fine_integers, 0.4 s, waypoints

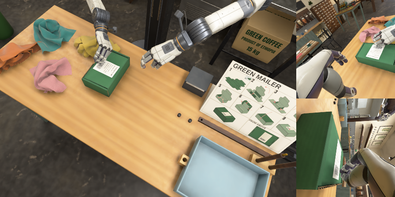R 582 93 94, 78 6 -62, 13 96 26, 0, tips 13 40 123, 21 48 125, 4 50 125, -13 51 121, -28 53 109. L 510 357 242, 7 -24 -97, -87 46 -18, 73, tips 15 -3 124, 24 -90 125, 6 -91 125, -10 -40 66, -21 -39 60. Base. Camera 930 590 884, -38 -21 -90, -60 80 7
58172,9318,9446,2919,22305,2203,0,1328,3968,12325,2149,4831,12491,438,4963,12511,-1258,5078,12148,-2755,5336,10949,51034,35713,24179,15615,-26307,3760,7260,1505,-288,12412,2404,-9012,12514,628,-9085,12538,-981,-4014,6562,-2147,-3894,5960,0,0,0

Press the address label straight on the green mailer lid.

58285,8470,8240,2926,22310,2223,0,1379,4182,12197,2211,4986,12508,470,4933,12491,-1258,5134,12151,-2757,5334,10950,51026,35715,24178,15575,-26299,3702,7252,1511,-290,12413,2402,-9029,12513,625,-9102,12539,-987,-4033,6545,-2102,-3937,5916,-4,-2,-3
